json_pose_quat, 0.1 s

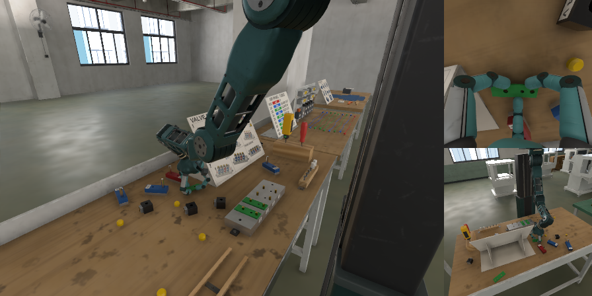R 434 -196 6, 0 0 -100, 77 64 0, 34, tips 0 -23 135, 19 11 135, -26 15 137. Base. Camera -35 396 493, 46 -81 -38, -87 -49 1
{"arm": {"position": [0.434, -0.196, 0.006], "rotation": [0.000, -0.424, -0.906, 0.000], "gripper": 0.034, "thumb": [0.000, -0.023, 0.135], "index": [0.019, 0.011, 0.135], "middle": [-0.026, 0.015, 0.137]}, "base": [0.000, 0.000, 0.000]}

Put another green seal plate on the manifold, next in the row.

{"arm": {"position": [0.424, -0.195, 0.028], "rotation": [-0.043, -0.459, -0.887, -0.005], "gripper": 0.018, "thumb": [0.000, -0.021, 0.134], "index": [0.014, 0.008, 0.132], "middle": [-0.016, 0.009, 0.132]}}
